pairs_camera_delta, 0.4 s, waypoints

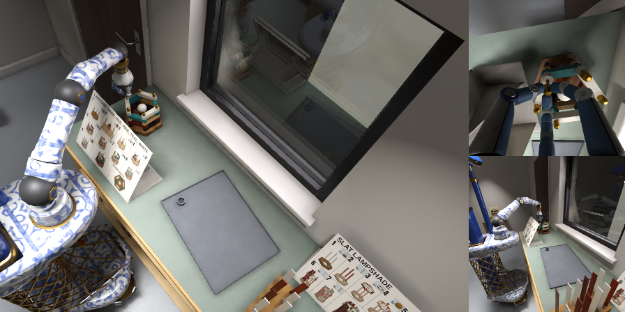R -515 -297 1592, -15 53 84, 98 0 17, 11, tips 0 -13 146, 13 7 146, -11 6 146. Base. Camera 1423, 15 -53 -83

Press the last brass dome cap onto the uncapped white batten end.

position x=-2 y=+8 z=+14 grip=-11 thumb thumb_x=+0 thumb_y=+5 thumb_z=-2 index index_x=-8 index_y=-5 index_z=-4 middle middle_x=+7 middle_y=-2 middle_z=-3 | base forward=+0 left=+0 turn_left=+0.0
